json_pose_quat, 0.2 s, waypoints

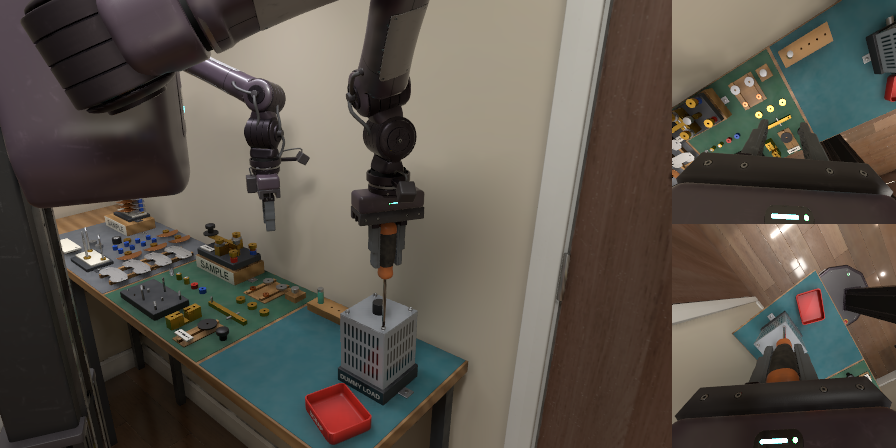R 440 -34 296, 0 0 -100, -100 4 0, 29. L 314 341 248, 0 0 -100, -9 -100 0, 44. Base. Camera 116 -721 647, 30 88 -36, 94 -33 -1
{"right": {"position": [0.440, -0.034, 0.296], "rotation": [0.001, -0.694, 0.720, 0.000], "gripper": 0.029}, "left": {"position": [0.314, 0.341, 0.248], "rotation": [0.001, 0.999, -0.044, 0.000], "gripper": 0.044}, "base": [0.000, 0.000, 0.000]}

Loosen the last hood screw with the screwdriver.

{"right": {"position": [0.440, -0.033, 0.295], "rotation": [0.000, -0.840, 0.542, 0.001], "gripper": 0.000}, "left": {"rotation": [0.004, 0.999, -0.041, -0.001]}}
